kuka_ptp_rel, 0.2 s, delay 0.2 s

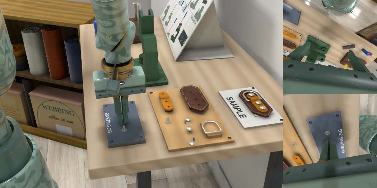R joints -54 122 19 126 83 -50 6, 348 -336 19, 0 0 -100, -97 25 0, 3. L joints 119 4 -101 97 -100 94 -119, 409 -51 233, 0 0 -100, 0 100 0, 110. Torso joints 281. Camera 124 -981 499, 34 78 -52, 91 -42 -4

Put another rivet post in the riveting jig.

R: GRIP(0.0)
L: PTP_REL {A1 0.02, A2 0.01, A3 0.02, A4 0.06, A5 -0.01, A6 0.00, A7 0.05}
